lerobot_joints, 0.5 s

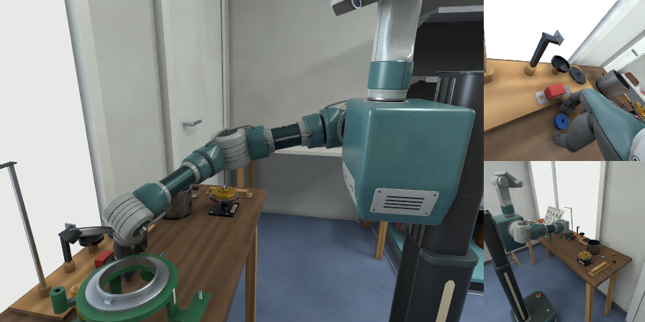R joints 79 -5 -99 59 -129 99 -57, 612 83 15, 2 -2 -100, 57 -82 3, 42, tips 15 18 124, 23 75 125, 6 76 125, -10 40 66, -21 39 60. Torso joints 647. Base. Camera 236 613 469, 16 -94 -29, -99 -17 0
{"j1.pos": 78.6, "j2.pos": -5.4, "j3.pos": -98.6, "j4.pos": 59.5, "j5.pos": -129.2, "j6.pos": 98.8, "j7.pos": -57.2, "grip.pos": 44, "thumb_x.pos": 15.1, "thumb_y.pos": 18.5, "thumb_z.pos": 124.2, "index_x.pos": 23.5, "index_y.pos": 75.3, "index_z.pos": 125.2, "middle_x.pos": 6.3, "middle_y.pos": 75.5, "middle_z.pos": 125.4, "ring_x.pos": -9.7, "ring_y.pos": 40.1, "ring_z.pos": 66.2, "little_x.pos": -20.9, "little_y.pos": 39.3, "little_z.pos": 59.6, "t1.pos": 646.7, "forward.pos": 0.0, "left.pos": 0.0, "turn_left.pos": 0.0}

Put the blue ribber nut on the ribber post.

{"j1.pos": 78.3, "j2.pos": -5.6, "j3.pos": -98.8, "j4.pos": 58.9, "j5.pos": -129.2, "j6.pos": 98.5, "j7.pos": -57.4, "grip.pos": 23, "thumb_x.pos": 14.8, "thumb_y.pos": 23.3, "thumb_z.pos": 124.1, "index_x.pos": 23.5, "index_y.pos": 70.3, "index_z.pos": 125.2, "middle_x.pos": 6.3, "middle_y.pos": 70.5, "middle_z.pos": 125.4, "ring_x.pos": -10.6, "ring_y.pos": 40.1, "ring_z.pos": 66.3, "little_x.pos": -20.6, "little_y.pos": 39.3, "little_z.pos": 59.6, "t1.pos": 646.3, "forward.pos": 0.1, "left.pos": 0.0, "turn_left.pos": 0.0}
